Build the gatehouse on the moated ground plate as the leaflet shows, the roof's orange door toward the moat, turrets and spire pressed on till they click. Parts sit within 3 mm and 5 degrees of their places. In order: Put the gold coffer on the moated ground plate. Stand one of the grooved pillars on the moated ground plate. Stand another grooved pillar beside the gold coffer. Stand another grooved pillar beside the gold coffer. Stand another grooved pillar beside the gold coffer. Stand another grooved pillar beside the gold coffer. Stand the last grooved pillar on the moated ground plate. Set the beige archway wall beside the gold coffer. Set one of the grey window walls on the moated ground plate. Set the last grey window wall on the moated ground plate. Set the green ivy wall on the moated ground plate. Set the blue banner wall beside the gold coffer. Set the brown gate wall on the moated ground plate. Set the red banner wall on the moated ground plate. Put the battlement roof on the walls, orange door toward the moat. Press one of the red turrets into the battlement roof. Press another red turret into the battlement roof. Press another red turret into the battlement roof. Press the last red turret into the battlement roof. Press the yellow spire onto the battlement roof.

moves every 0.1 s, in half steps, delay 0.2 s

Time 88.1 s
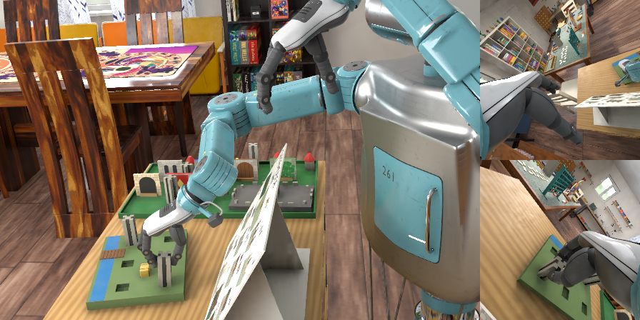C523 R447663504490599508401490494021t515527624i521563625m504564625e485612575 L517565457500600500590500545096t515512623i521394624m504394625e572557417

R491506507491500490500e500496517
R494506504494500494500t500508499
R498506499
hold
R500504500t500509498i500495499
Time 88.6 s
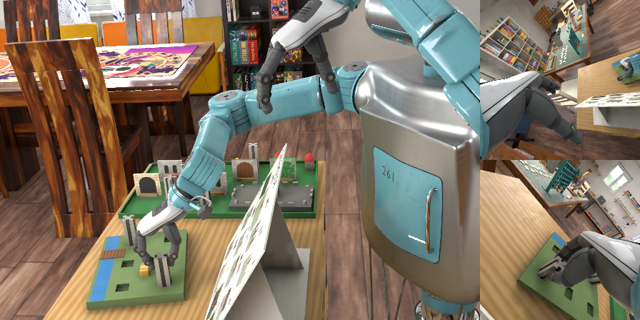C523 R445664506498600500400498495021t515527624i521563625m504564625e485612579 L517565457500600500590500545096t515512623i521394624m504394625e572557417

R500500500t500511497i500493498m501496498
hold
hold
Rt500510498i499494498m500496499
hold
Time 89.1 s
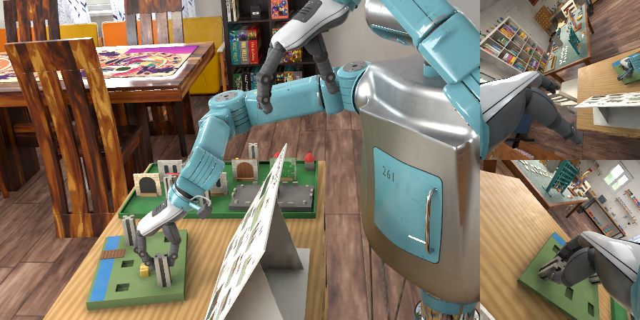C523 R446664506498600500400498495021t515528624i522563625m504564625e485612579 L517565457500600500590500545096t515512623i521394624m504394625e572557417

hold
Rt500505499i500497499m500498499
R500498500t501500500i501500500m500500499
Rt500499500i500501500m500501500
R500494500t500499500i500502500m500502500
R500480500t500498500i500502500m500503500
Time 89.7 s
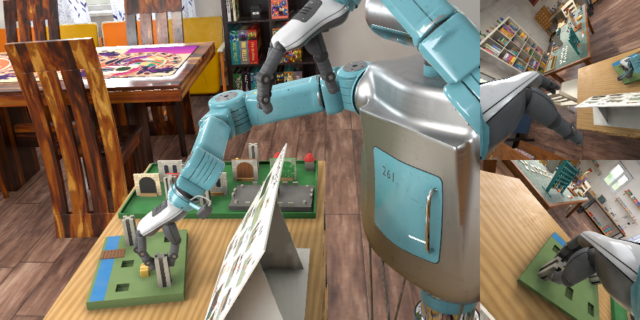C523 R446664506498600500400498495022t515527624i521563625m504564625e485612579 L517565457500600500590500545096t515512623i521394624m504394625e572557417

R498462506t500497500i500503500m500503500
R487446531500494500500t500492500i500510500m500508500
R475442563500488500500t500488500i500514500m500513500
R467458597501480498500t500491500
R463480619501474498500e533480614
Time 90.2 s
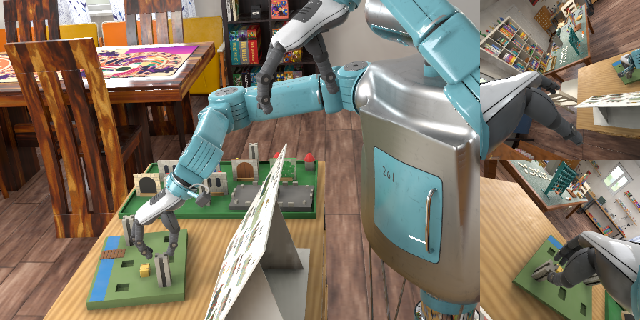C523 R444657508498600500400498493031t515522625i521568625m504569625e485609583 L517565456500600500590500545096t515512623i521394624m504394625e572557417

R466494628501470498500
R472498630500466500500
R478500632500464500500
R483500634501464498500
R491500635501464498500
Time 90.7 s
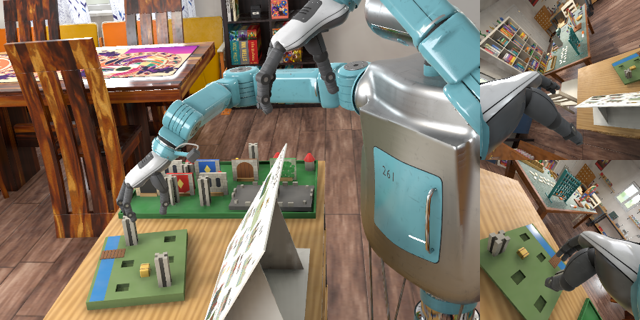C523 R436651539499600500405499469051t515514625i522580625m504580625e495604611 L517565457500600500590500545096t515512623i521394624m504394625e572557417

R498500633500462500500
R505500634500464500500
R512500632500466500500
R516500625500470500500
R520502616501474498500
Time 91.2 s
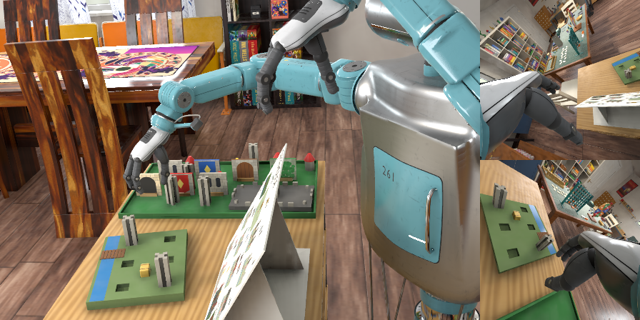C523 R434651575500600500421499439051t515514625i522580625m504580625e512601631 L517565457500600500590500545096t515512623i521394624m504394625e572557417

R521510595501482498500
R517514570500488500500
R512520538
R503522514
R499518502503500499500
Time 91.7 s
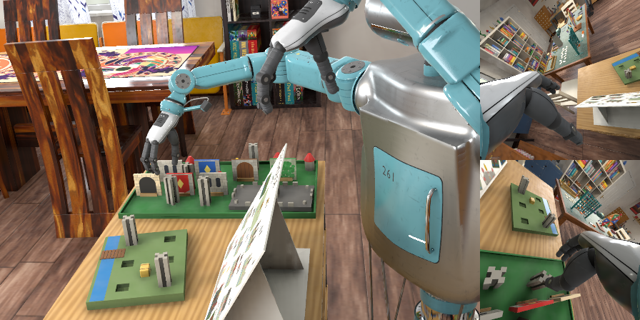C523 R438652603500600499434499425051t515514625i522580625m504580625e521599638 L517565457500600500590500545096t515512623i521394624m504394625e572557417

R499510497
R501504498
R501502498
R500502500
hold
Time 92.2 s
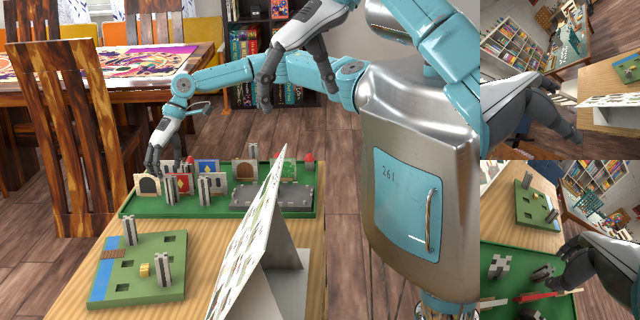C523 R439656605500600500435500424051t515514625i522580625m504580625e521599638 L517565457500600500590500545096t515512623i521394624m504394625e572557417

hold
hold
R500520500t500508500i500494500m500495500
R500540500t500513500i500489500m500489500
R499546502t500513500i500488500m500488500
R499540502t500512500i500488500m500488500
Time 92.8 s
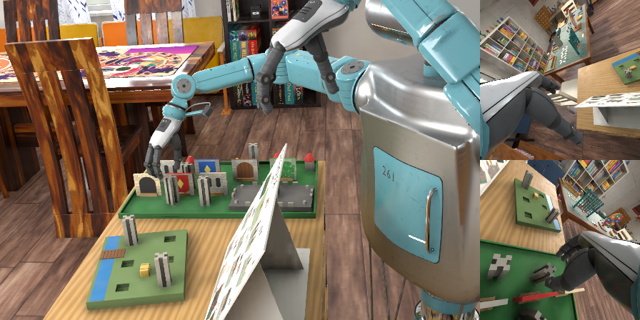C523 R439658605500600500435500424049t515515625i521579625m504579625e521599638 L517565457500600500590500545096t515512623i521394624m504394625e572557417

R501524503t500510500i500489500m500489500
R500510500t500503499i499497499m500499500
Rt501507497i499497498m500500499
Rt501512496i499495498m500499498
Rt501511497
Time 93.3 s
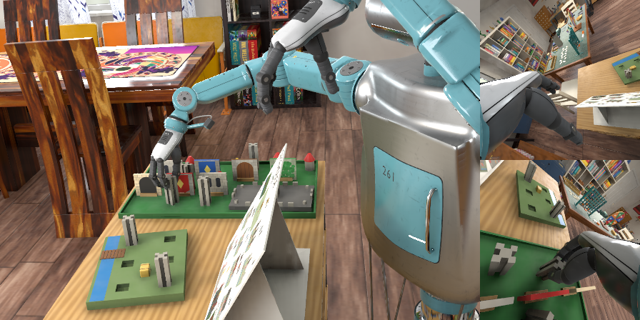C523 R439666605500600500435500424022t515528625i521564626m504565626e520601637 L517565456500600500590500545096t515512623i521394624m504394625e572557417

Rt501511497i500493498m500496499
hold
hold
hold
R500480500
R500456494500502500500
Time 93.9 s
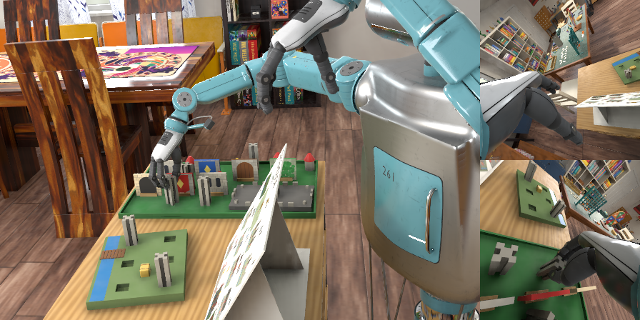C523 R439666605500600500435500424021t515529624i521564625m504566625e520601637 L517565457500600500590500545096t515512623i521394624m504394625e572557417

R497430473499508502500
R493416449501516503500
R488420417501522504500
R485438390501524504500
R483458377501528504500
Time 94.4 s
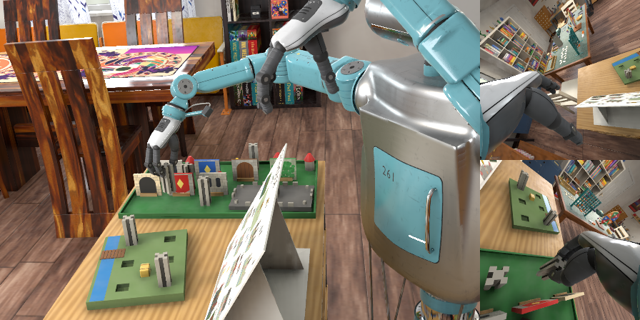C523 R438653600499600500430500428021t515530624i521564625m504566625e521599638 L517565457500600500590500545096t515512623i521394624m504394625e572557417

R481472370501530504500e440506459
R482484368502532507500
R481490365502532507500
R483498366500534506500
R480498367500534506500
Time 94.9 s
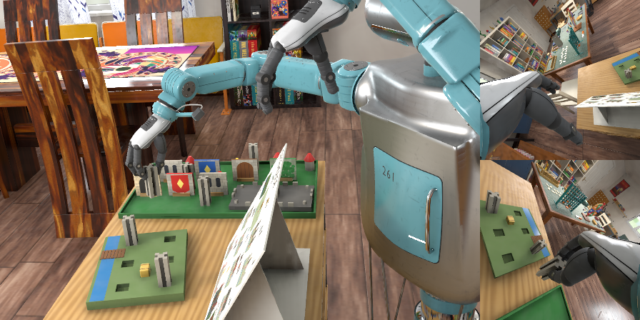C523 R433642567495600503414497448021t515530624i521565625m504566625e509600629 L517565457500600500590500545096t515512623i521394624m504394625e572557417

R482500368502532507500
R483502366502530507500t500510498e436502372
R483510366502530507500e448502362
R481520372502528507500e463508357
R484540386501524504500e480516367
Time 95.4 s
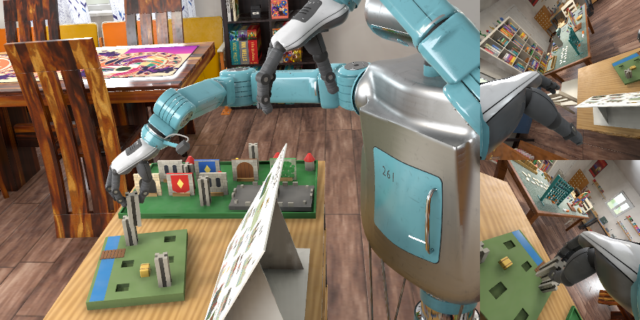C523 R429642531491599506403492476020t515530624i521564625m504566625e489603600 L517565457500600500590500545096t515512623i521394624m504394625e572557417

R489556407501520504500
R493564444501512503500
R496562475
R498546495499502502500
R499528502t501508498i500495499
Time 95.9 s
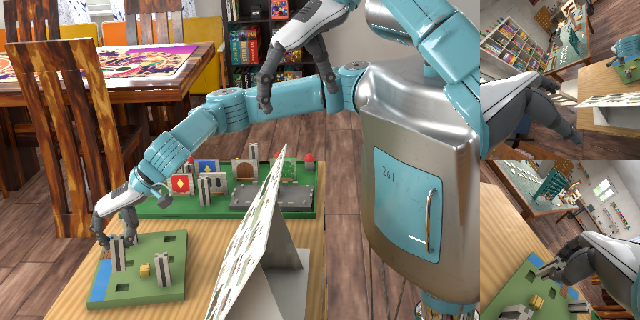C523 R425652504488599510401489496020t515529624i521564625m504565625e484607568 L517565456500600500590500545096t515512623i521394624m504394625e572557417

R499514502t500507498i500496499m500498499
R500508500
R500506500
R500504500m500497499
hold
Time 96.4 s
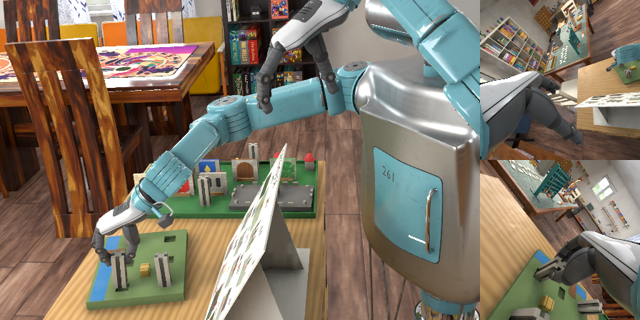C523 R425659503487599510401488496021t515529624i521565625m504566625e485611567 L517565457500600500590500545096t515512623i521394624m504394625e572557417

hold
R500500500
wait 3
R500500500500502500500
R502502501
R503504499
R503506499
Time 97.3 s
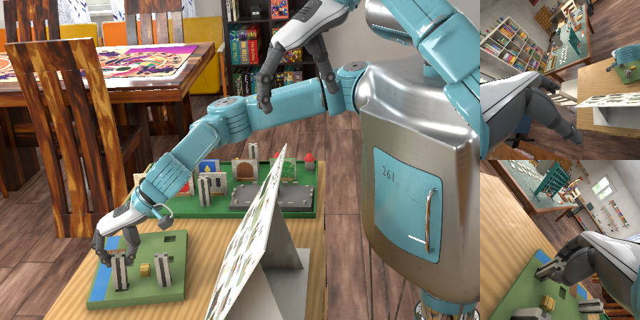C523 R425660503488599510401488497021t514529624i521565625m504566625e485611567 L517565457500600500590500545096t515512623i521394624m504394625e572557417

R504504495
R503504497
R500506500499500497500
R496508505496500494500
R494506506493500491500
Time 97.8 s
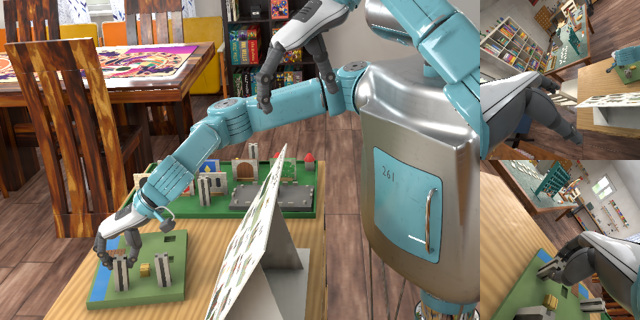C523 R426661503488599510401488497021t514529624i521565625m504566625e485612566 L517565457500600500590500545096t515512623i521394624m504394625e572557417

R491506507491500490500
R490506509489500490500
R491504507489500490500t501507498
R494506504494500494500
R497506501
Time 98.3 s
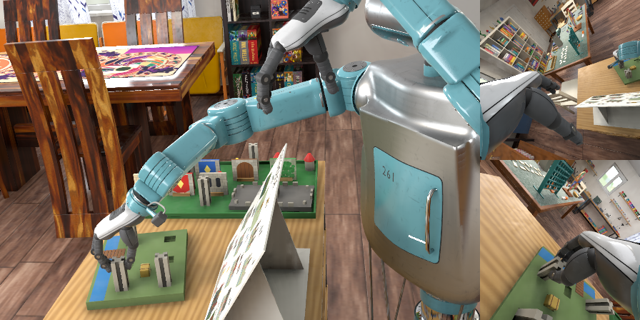C523 R424663504496600502400496498021t514529624i521565625m504566625e485613568 L517565457500600500590500545096t515512623i521394624m504394625e572557417

R500506500
Rt501508498
R500500500t502510498i499494499m500496499
hold
hold
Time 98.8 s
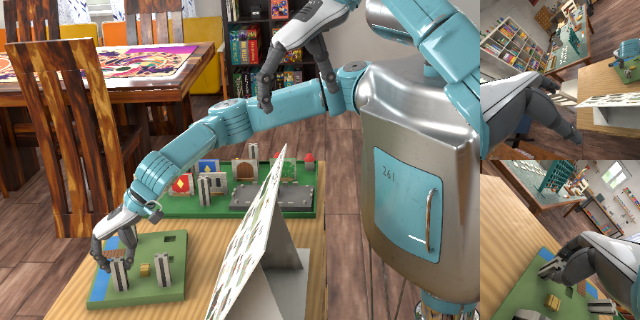C523 R423664504498600500400498498021t515529624i521564625m504565625e485613569 L517565457500600500590500545096t515512623i521394624m504394625e572557417

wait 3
R500500500t501505499i500497499m500498499
Rt500501500i500499500m500499500
R500498500t500499500i500501500m500501500
R500494500t500499500i500502500m500502500
R500480500t500498500i500502500m500503500
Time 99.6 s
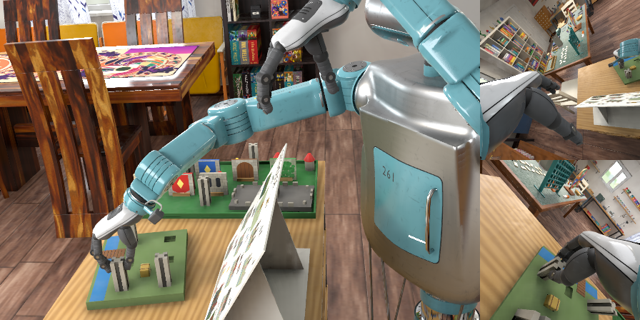C523 R423664504498600500400498498021t515528624i521565625m504565625e485613569 L517565457500600500590500545096t515512623i521394624m504394625e572557417

R502462507t500498500i500503500m500503500
R509448535500494500500t500492500i500508500m500508500
R518446568501486498500t500488500i500513500m500512500
R527460601501478498500
R535482621501472498500
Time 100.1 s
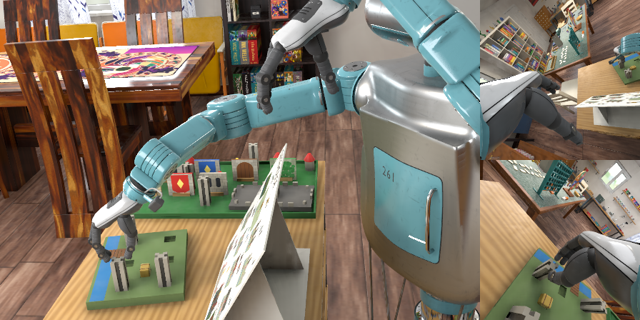C523 R424656507498600500400498496030t515524625i521569626m504570625e485610573 L517565456500600500590500545096t515512623i521394624m504394625e572557417

R540494629501468498500e546486649
R545500629501466498500
R547500628499464497500
R549502628499462497500
R550500627501460498500
